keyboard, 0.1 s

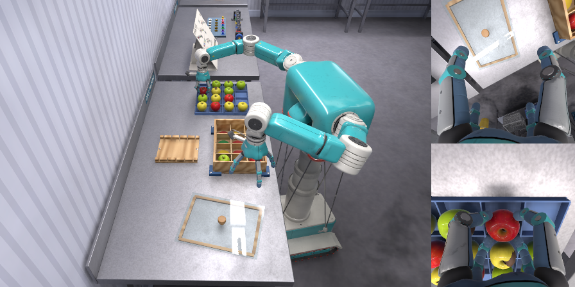R -79 1021 1616, -1 100 0, 72 0 70, 50, tips 0 -31 123, 30 0 123, 0 32 123, -32 0 123. L 121 772 734, 0 100 0, -20 0 98, 126, tips 0 73 123, 73 0 123, 0 -73 123, -73 0 123. Base. Camera 1067, 0 67 74, 100 0 0

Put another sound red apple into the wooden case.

R> r1 x17 thumb 0 2 -1 index -3 0 -2 middle 0 -2 -2 ring 2 0 -1
